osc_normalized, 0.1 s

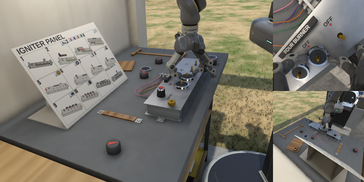R 396 -38 59, 1 -2 -100, -95 -31 0, 47, tips 0 -37 160, 30 101 174, 0 33 161, -30 100 174. Base. Camera 538 795 428, 8 -89 -46, -100 -5 -8

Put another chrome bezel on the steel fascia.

[0.000, 0.000, 0.000, 0.000, 0.000, 0.000, 0.58, 0.000, 0.000, 0.000, 0.000, 0.000, 0.000, 0.000, 0.005, 0.006, 0.000, 0.000, 0.000, 0.000, 0.000, 0.000]
